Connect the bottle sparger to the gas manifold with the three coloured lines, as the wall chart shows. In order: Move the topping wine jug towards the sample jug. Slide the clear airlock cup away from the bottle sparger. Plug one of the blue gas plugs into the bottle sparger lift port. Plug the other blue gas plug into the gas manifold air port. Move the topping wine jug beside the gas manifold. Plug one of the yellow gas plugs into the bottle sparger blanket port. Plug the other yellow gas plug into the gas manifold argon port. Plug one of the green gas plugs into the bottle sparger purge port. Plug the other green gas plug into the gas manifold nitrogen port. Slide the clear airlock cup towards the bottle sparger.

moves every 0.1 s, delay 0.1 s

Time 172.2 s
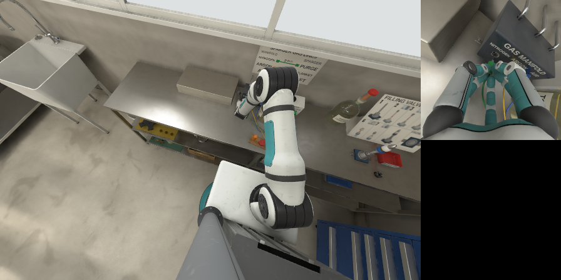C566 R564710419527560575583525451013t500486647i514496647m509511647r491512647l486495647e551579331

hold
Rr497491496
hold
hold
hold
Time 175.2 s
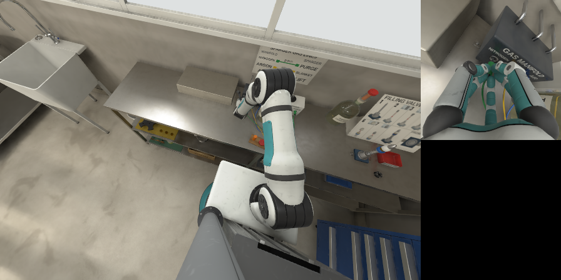C566 R564709422529557577583525450013t500486647i514496647m509511647r491512647l486496647e550581332

hold
hold
R502497503l508507495
Rr499489496
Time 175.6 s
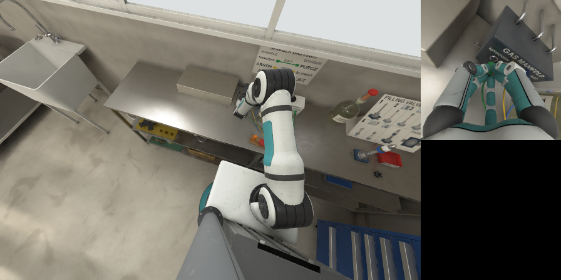C566 R564710422529557577583525450013t500486647i514496647m509511647r491512647l485496647e551581332

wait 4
Rl509506495
hold
hold
Rr499489496l509506494
hold
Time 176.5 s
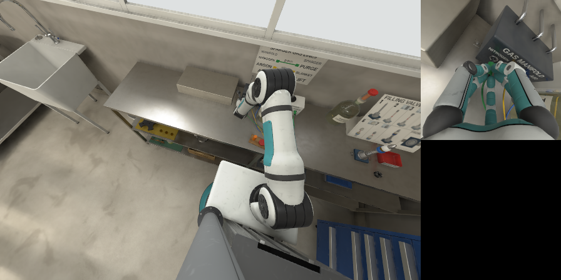C566 R564710422529557577583525450013t500486647i514496647m509511647r491512647l485496647e551581332

hold
Rr499489496l510506495
hold
R501497500
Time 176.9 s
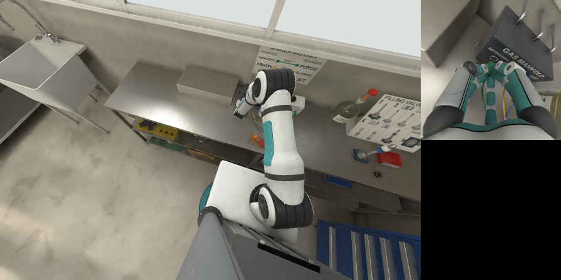C566 R564710422529557577583525450013t500486647i514496647m509511647r492512647l486495647e551581332

R500497497
R500498496
R501500497r497490497
R502500498r497491497l507508495
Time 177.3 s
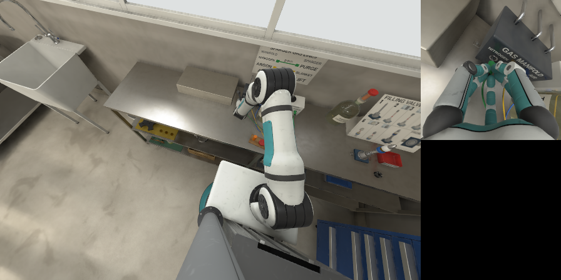C566 R564709421529557577583526450012t500485647i514496647m509511647r493510646l488494646e550580331

R502499500l507509495
R502498502r496492497
R501499502
R501499502l506509495
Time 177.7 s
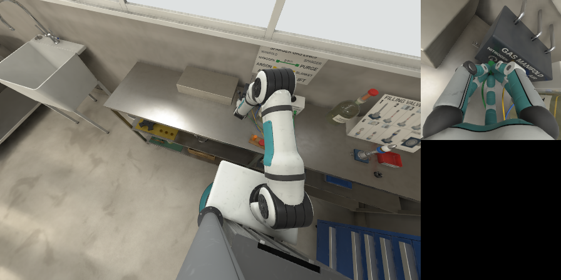C566 R565709422529557577583525450012t500485647i514496647m509511647r493510646l488494647e551581331

R501498502r496492498l506509495
R502498502l506509495
Rr496492498l506510495
Rr496492498
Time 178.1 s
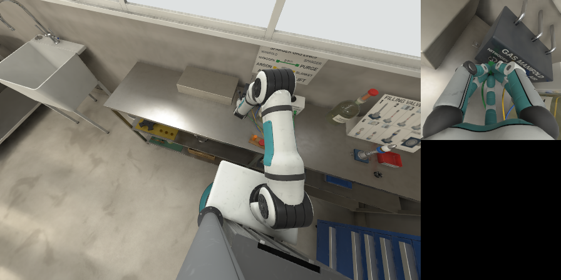C566 R565710422529557577583525450012t500485647i514496647m509511647r492511646l487495647e551581332

hold
Rr496492497
R502498502
R502498505r496492497
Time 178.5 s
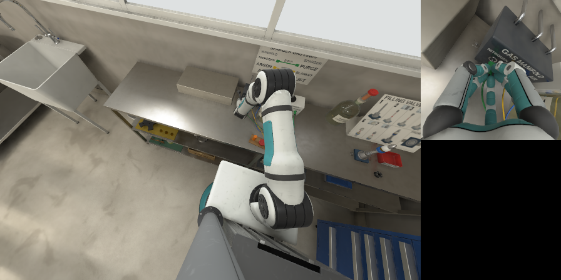C566 R565710422529557577583525450013t500485647i514496647m509511647r492512647l486496647e551581332

R503498507
R504497508l507508494
R504496507
R504495509l509508494
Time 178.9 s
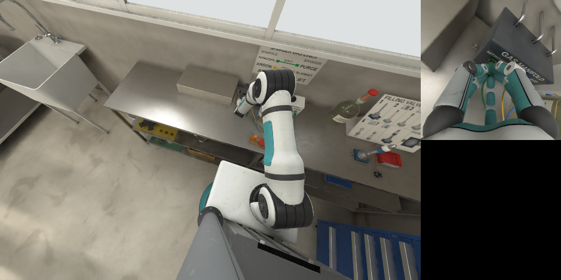C566 R566710424529557577583525450014t500485647i514496647m509511647r490513647l484497647e551582332

R504495510r498490497l510507494
R505494511r499490497
R505494512r500489497l512506494
R504495509r501489496l513506494
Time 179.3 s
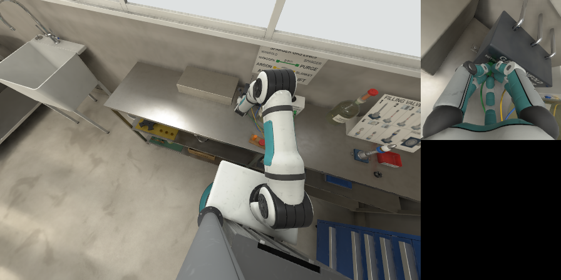C566 R566709426529558576583525450015t500485647i514496647m509511647r489513647l482497647e552582333

R504495510r502489496l514506493
R504496510r503488495l515505493
R504497510l516505493
R505497510r504487495l517505492
Rr504487495l517504492
R506497510r504487494
Rr505487494l517505491
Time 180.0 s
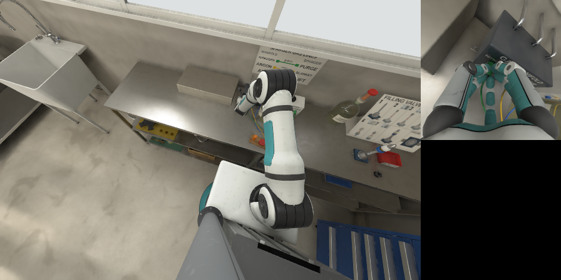C566 R566709427528559576583525450014t500485647i514496647m509511647r489513648l483496648e552582333

Rl518505491
hold
Rr505488494l518505491
Rt500499500i501500500m500501500
R503496507t500496500i504498500m502504500r502491494l514504491
R501497501t500492500i508497500m504507500r499495494l509502492
R500497498t500492500i508497500m505507500r497498494l506501492
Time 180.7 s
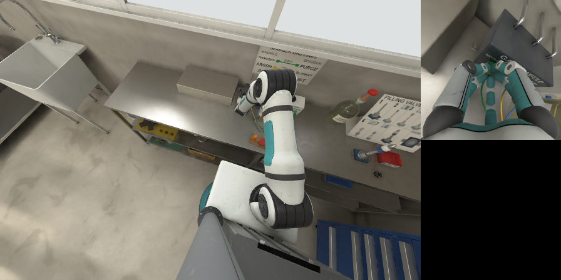C566 R566709426528558576583525450016t500483647i515495646m510513647r491512647l485495647e552582332

R500496496r496499495l505501492
R499496494r496500497l502502495
R498497492r497502500l494499502
R497499491i501500500r498505503l489497506
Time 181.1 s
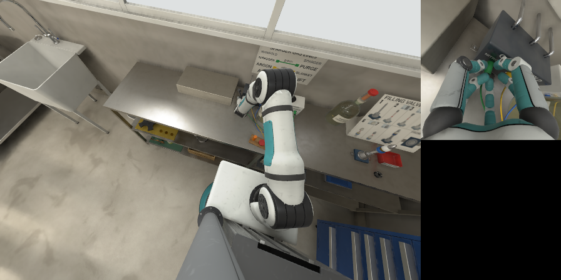C566 R565708424529557577583526450027t500476647i522493646m514519647r487512641l489496639e551581332

R498499491r499506504l490497506
R499499494r500505504l493498504
hold
Rr500502501
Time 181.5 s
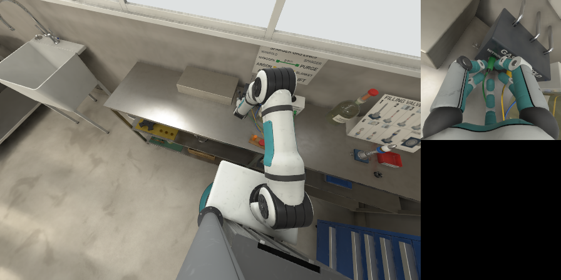C566 R564708422529556577583526450031t500476647i523493646m514519647r486519646l478493646e550580331

hold
R501498498t500499500i501500500m501501500l499500501
R501490492497501497500t500495500i504499500m503504500r497504500l495499500
R502480485493502494500t500492500i507498500m505506500r495506500l492498500
R506473475490503492500t500490500i510497500m506508500r494509500l490497500
R512474465488503490500t500489500i511496500m507509500r493509500l489496500
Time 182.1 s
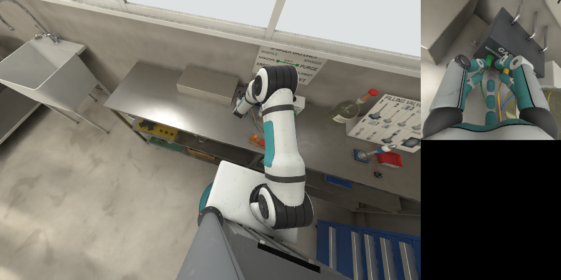C566 R565705418532559574583519448039t500472647i526492646m516522647r484522646l474492646e549575329

R517477458487502491500t500490500i510496500m506509500r494509500l490496500
R519480455487502492500
R521483454487502493500i504499500
R522486453487502494500
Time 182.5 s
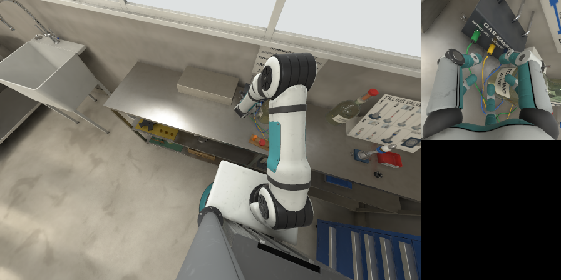C566 R572695402543566562583499444063t500460647i537488646m523532647r477532646l463488646e550561321

R523488453488502495500
R524490453489502496500
R524491452489501497500
R524492452489501498500
